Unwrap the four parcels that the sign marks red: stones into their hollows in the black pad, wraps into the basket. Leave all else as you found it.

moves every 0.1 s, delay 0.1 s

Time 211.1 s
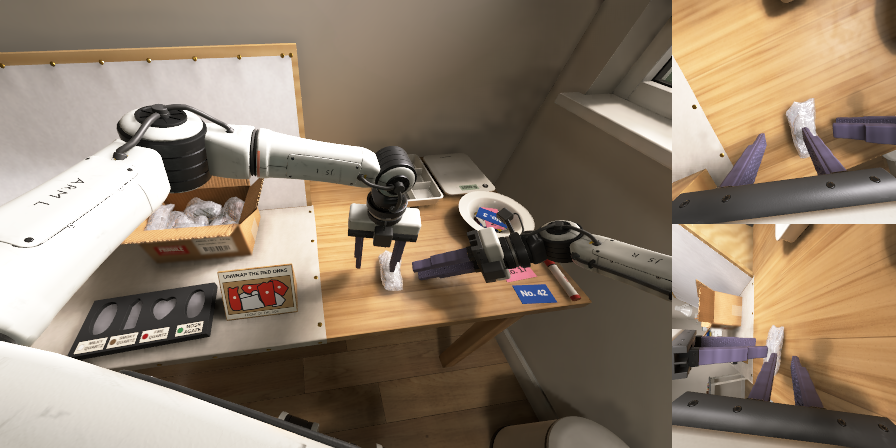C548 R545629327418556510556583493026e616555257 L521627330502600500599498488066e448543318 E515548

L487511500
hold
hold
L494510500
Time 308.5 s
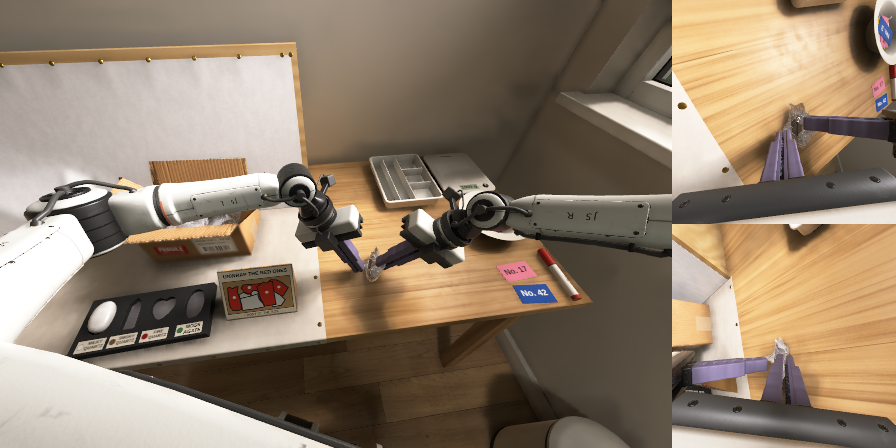C548 R524629332445582515579557479006e603534272 L512629330546589494588453489002e411565307 E515548

hold
hold
R501505499
hold
R501504499
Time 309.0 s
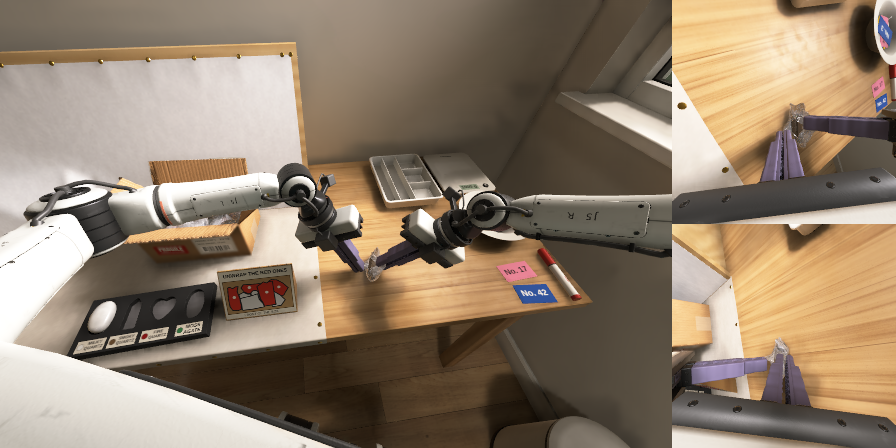C548 R525629332445582515579557479006e603534272 L512629330546588494588453489002e411565307 E515548

hold
R501505500
hold
R501504499
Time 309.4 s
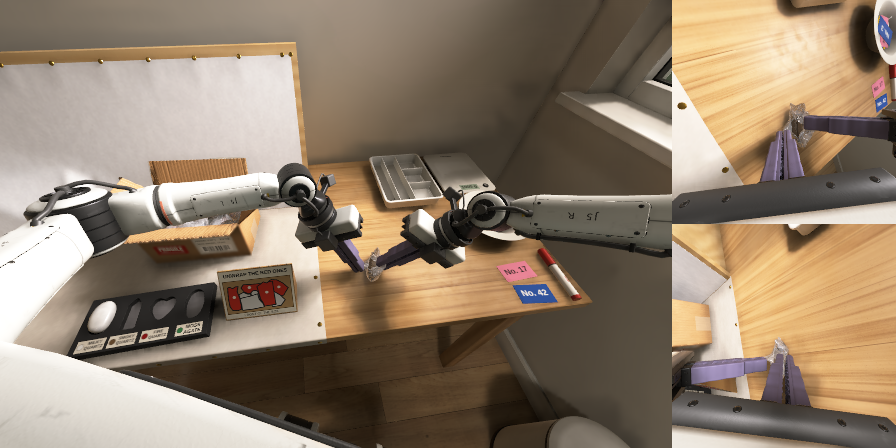C548 R525629332445582515579557479005e603534272 L512629330546588494588453489002e411565307 E515548

hold
hold
R507504499
R513505500 L500501499
R517505500
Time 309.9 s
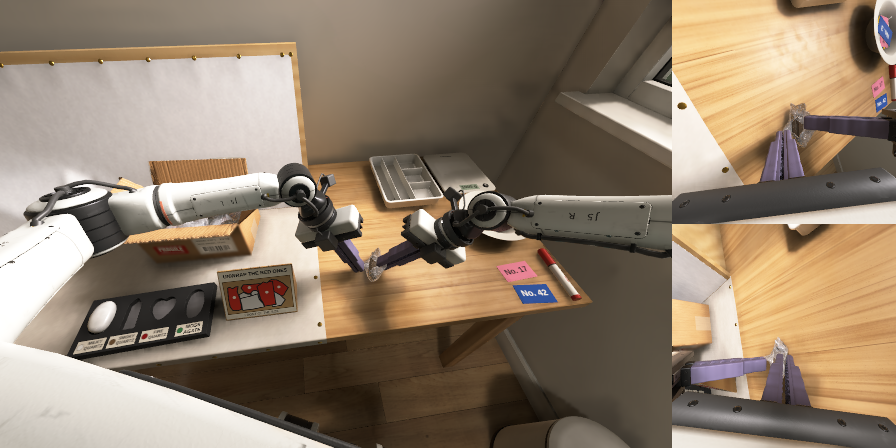C548 R526629332445582515579557479005e603535272 L512629330546588494588453489002e411565307 E515548

R519504500 L498502499
R521504501 L496502499
R523504502
R525504503 L492503500
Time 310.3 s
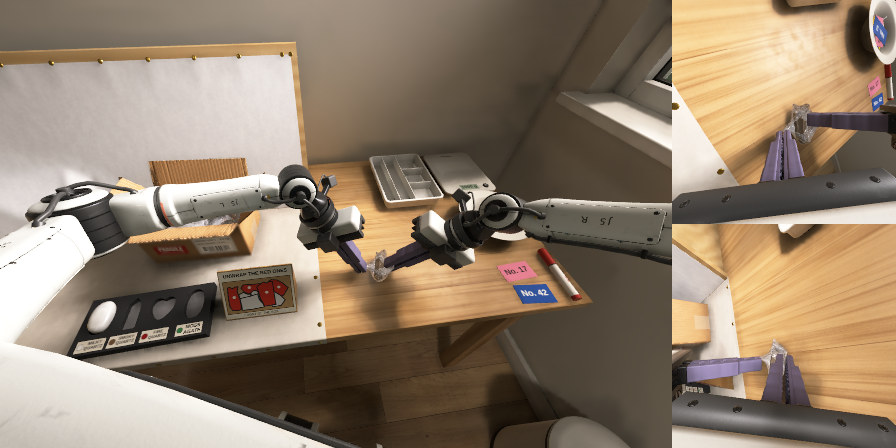C548 R530629332443581514579558480005e606537269 L514629329548587494587451488002e411566307 E515548

R526504503
R522503502 L489503501
R519503503500502495500
L487503502
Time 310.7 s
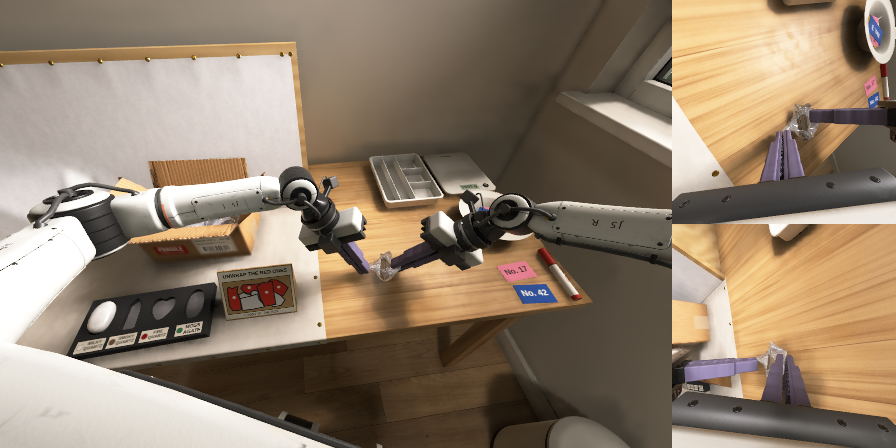C548 R533630331442580514578559480005e608539267 L515629329550587494586450488002e411566307 E515548

hold
hold
R520503504 L486503501
R524503504 L485504501
R526503505 L484504500
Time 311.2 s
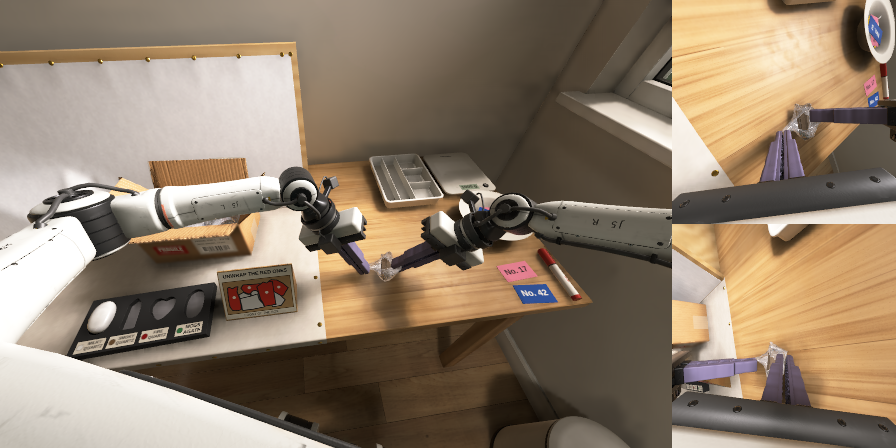C548 R534630332442581513578559480005e608539268 L515629328550586494586450488002e411566307 E515548

R527503505 L482504500
R524503505
hold
hold
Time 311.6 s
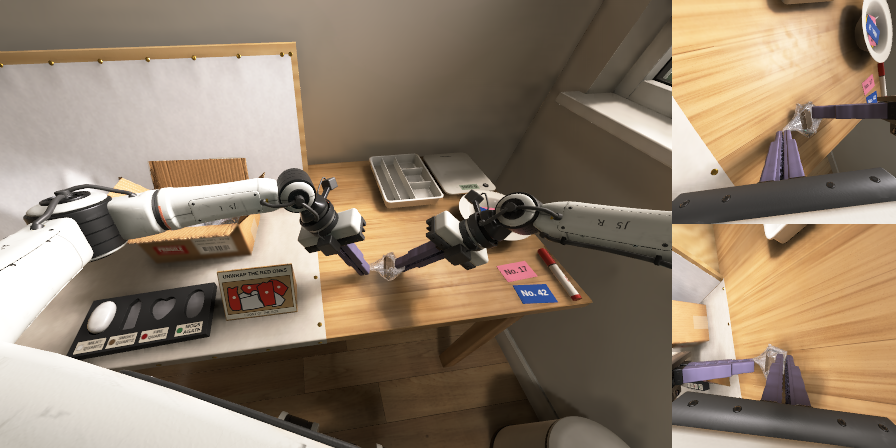C548 R536630332442580513578560480006e609539267 L515629328551586494585449487002e410566306 E515548

hold
R524503505 L482505501
R527504505 L482506501
R529504505 L481506500
R512501501 L495498499
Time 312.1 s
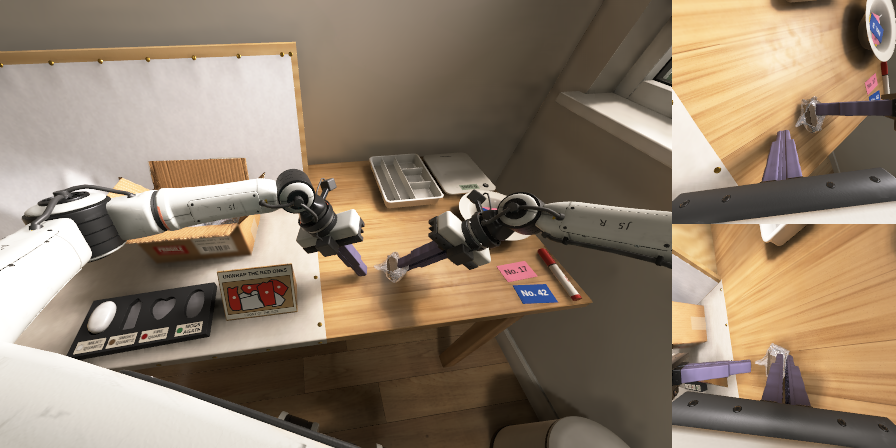C548 R541631333445582514579557479005e610539266 L512631328547588494587452489000e409566306 E515548

hold
hold
hold
R500500500500500500500 L500500500
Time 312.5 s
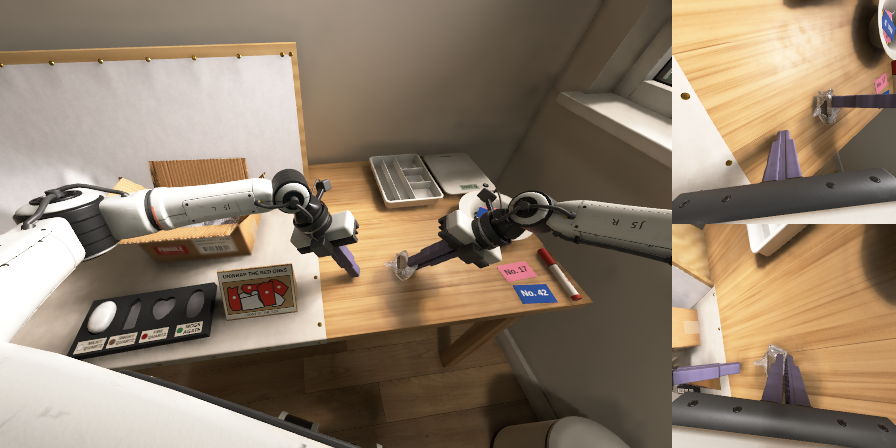C548 R544631333445582515580557479005e611539265 L510631327546588494588453489000e409565306 E515548

hold
hold
hold
hold
L506495505500506500534
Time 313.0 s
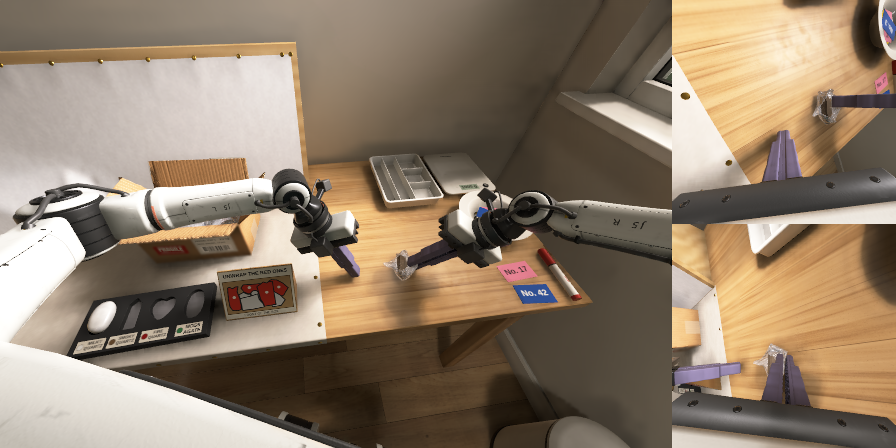C548 R544631334445582515579557479005e611539265 L510631327546589494588453489000e409565306 E515548

L513490509500512500500
L518486512500516500500
L520486513500519501500
L524489513500520501500
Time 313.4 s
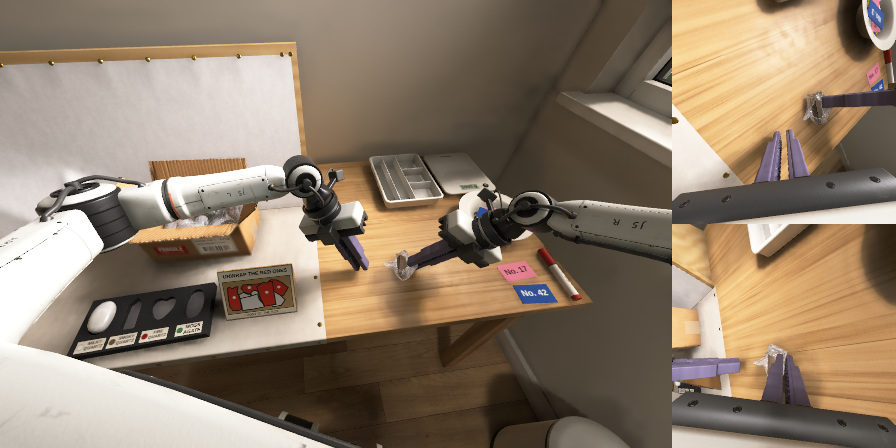C548 R544631334445582515580557479005e611539265 L515627331545588487585453475021e416564309 E515548

L527495512501519500500
L526500510501517500500
L523505507501514500500
L516509502501508500500
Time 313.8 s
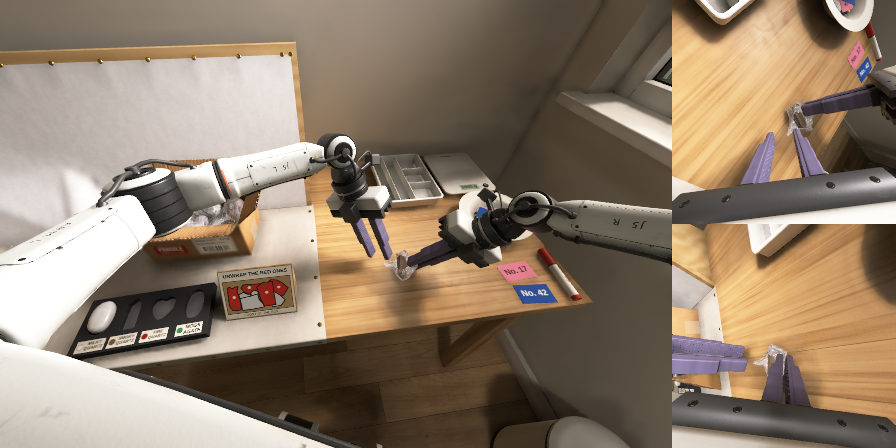C548 R544631334445582515580557479005e611539265 L526624336539589475575454452034e436561314 E515548

L508512498500503500500
L504512497
L504511498500499500466
L503506499
